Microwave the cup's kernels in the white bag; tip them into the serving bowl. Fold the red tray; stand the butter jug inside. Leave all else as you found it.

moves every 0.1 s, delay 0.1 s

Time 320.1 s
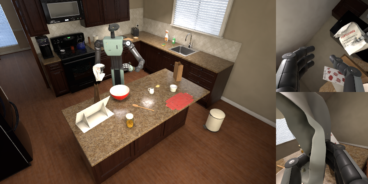C536 R367769718501493400402518498002t500478644i523496645m500497646r477497645e332804852 L449746715417464458448578534040t500529645i523472646m500472647r477472646e513776826

R544517488504506495500 L481524492477505484500
R543517489503506495500 L481523492478505484500
R529511493502503497500 L487515495485503489500
R509504498501501499500
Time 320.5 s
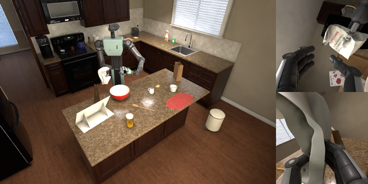C536 R387777711493499400403525507002t500478643i523496645m500497646r477497645e356803846 L441757711407472476469595507040t500529645i523472646m500472647r477472646e512763811

hold
hold
hold
hold
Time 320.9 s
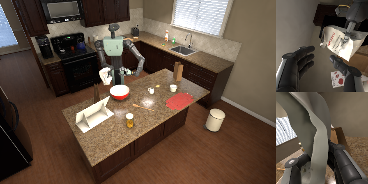C536 R390778710492500400404526508002t500478643i523496645m500497646r477497645e358802845 L441758711406474478473596502040t500529645i523472646m500472647r477472646e512761809

hold
R500500499 L498500500
R499500500
hold
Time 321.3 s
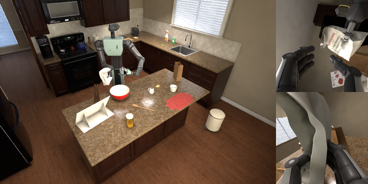C536 R390778710492500400404525508002t500478643i523496645m500497646r477497645e358802845 L441758710406474478473596503040t500529645i523472646m500472647r477472646e512761809

L498498502
hold
hold
hold
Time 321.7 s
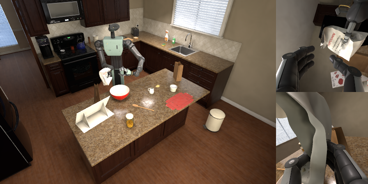C536 R389778710492500400404526508002t500478643i523496645m500497646r477497645e358802845 L440758710406474478473596502040t500529645i523472646m500472647r477472646e511761809

hold
hold
hold
hold
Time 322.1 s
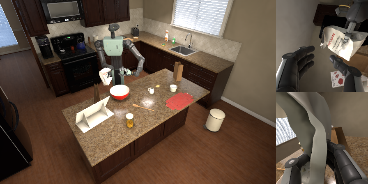C536 R390778710492500400404526508002t500478643i523496645m500497646r477497645e358802845 L440758710406474478473596503040t500529645i523472646m500472647r477472646e511761809

hold
hold
hold
hold
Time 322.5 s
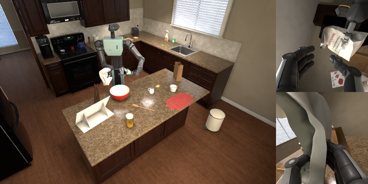C536 R389778710492500400404526508002t500478643i523496645m500497646r477497645e358802845 L440758710406474478473596503040t500529645i523472646m500472647r477472646e511761809

hold
hold
hold
hold
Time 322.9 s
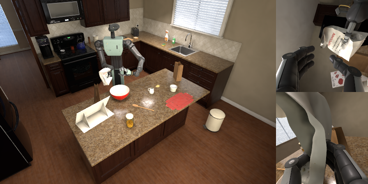C536 R389778710492500400404526508002t500478644i523496645m500497646r477497645e358802845 L440758710406474478473596503040t500529645i523472646m500472647r477472646e511761809

hold
hold
hold
hold
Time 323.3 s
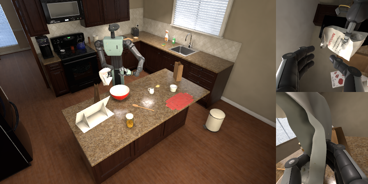C536 R389778710492500400404526508002t500478643i523496645m500497646r477497645e358802845 L440758710406474478473596503040t500529645i523472646m500472647r477472646e511761809

hold
hold
hold
hold
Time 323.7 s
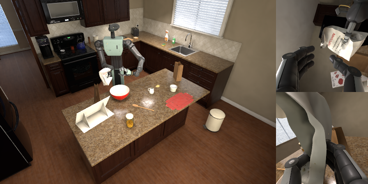C536 R389778710492500400404526508002t500478643i523496645m500497646r477497645e358802845 L440758710406474478473596503040t500529645i523472646m500472647r477472646e511761809

hold
hold
hold
hold
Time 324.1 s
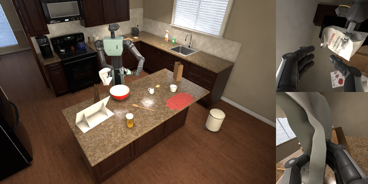C536 R389778710492500400404526508002t500478643i523496645m500498646r477497645e358802845 L440758710406474478473596503040t500529645i523472646m500472647r477472646e511761809

hold
hold
hold
hold
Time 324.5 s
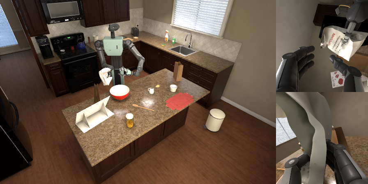C536 R389778710492500400404526508002t500478643i523496645m500498646r477497645e358802845 L440758710406474478473596503040t500529645i523472646m500472647r477472646e511761809

hold
hold
hold
hold
